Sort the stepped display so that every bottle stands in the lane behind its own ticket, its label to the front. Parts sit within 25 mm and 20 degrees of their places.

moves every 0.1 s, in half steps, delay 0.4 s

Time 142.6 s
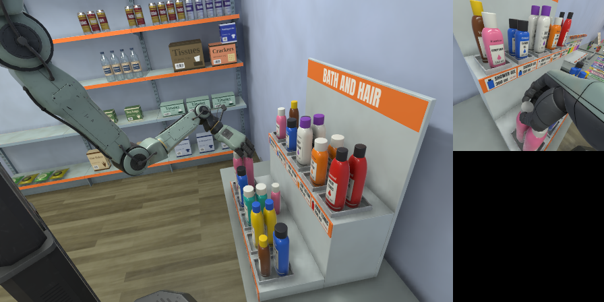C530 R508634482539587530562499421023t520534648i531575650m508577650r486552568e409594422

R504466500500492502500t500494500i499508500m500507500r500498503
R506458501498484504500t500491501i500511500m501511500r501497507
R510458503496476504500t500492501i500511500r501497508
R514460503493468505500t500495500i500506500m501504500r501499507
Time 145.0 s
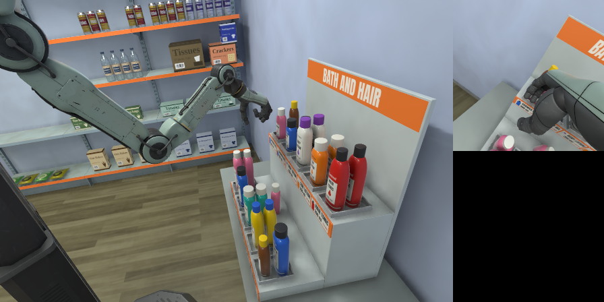C530 R520597489497599516595498532049t520522649i531590650m509590650r487549579e433583424

R526478505492464495500
R528480505493466493500
R528480503493466493500
R528482503495466493500
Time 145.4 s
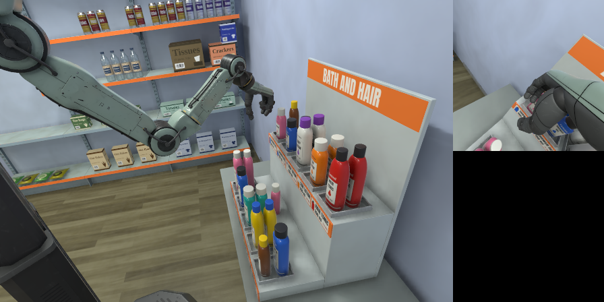C530 R525592490496600509583498556049t520522649i531590650m509590650r487549579e442577426

R528482501495466493500
R530484499495466491500
R530484497497466492500
R531486495497464492500
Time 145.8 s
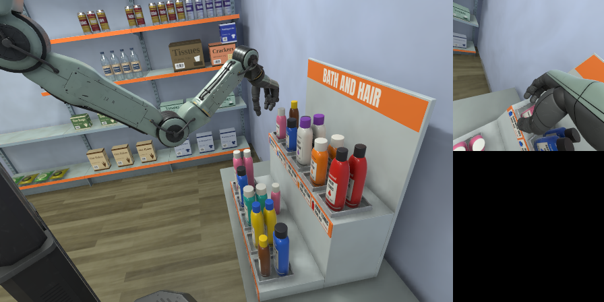C530 R531588491499600502564499577049t520522649i531590650m509590650r487549579e450570428

R533488489497464492500
R533490487497466492500
R529490487497470492500
R525490486497474492500
